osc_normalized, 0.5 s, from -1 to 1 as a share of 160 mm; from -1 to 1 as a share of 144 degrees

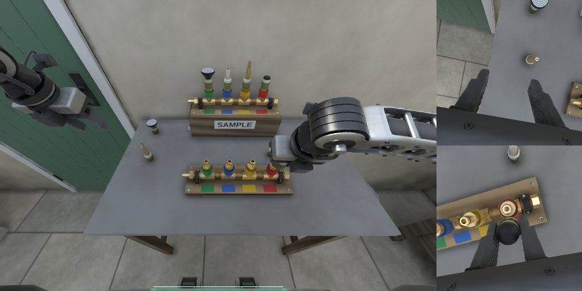R 353 -173 154, 34 -2 -94, -6 -100 0, 28. L 425 340 222, 34 0 -94, 0 -100 0, 54. Base. Head 0 49. Camera 118 0 495, 66 0 -75, 0 -100 0

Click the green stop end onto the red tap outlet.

[0.138, -0.008, -0.064, 0.000, 0.000, 0.000, 0.67, 0.000, 0.000, 0.000, 0.000, 0.000, 0.000, 0.01, 0.000, 0.000, 0.000, 0.000, 0.000]
